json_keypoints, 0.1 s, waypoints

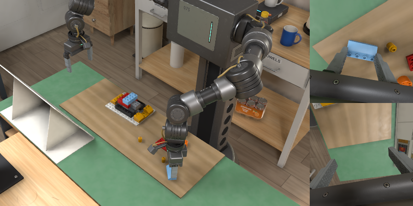R 560 -290 190, 0 0 -100, 100 9 0, 110. L 602 310 39, 0 0 -100, -64 -77 0, 56. Base. Camera 1321 879 1172, -55 -51 -66, -70 71 3
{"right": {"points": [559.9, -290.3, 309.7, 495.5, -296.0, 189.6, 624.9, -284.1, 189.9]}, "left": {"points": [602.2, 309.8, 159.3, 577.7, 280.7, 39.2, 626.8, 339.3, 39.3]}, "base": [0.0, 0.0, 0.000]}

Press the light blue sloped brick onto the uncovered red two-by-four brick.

{"right": {"points": [560.0, -290.0, 309.7, 495.5, -295.6, 189.6, 625.0, -285.0, 189.8]}, "left": {"points": [602.6, 310.3, 159.6, 581.3, 284.8, 39.5, 623.9, 335.8, 39.6]}, "base": [0.3, 0.0, -0.001]}
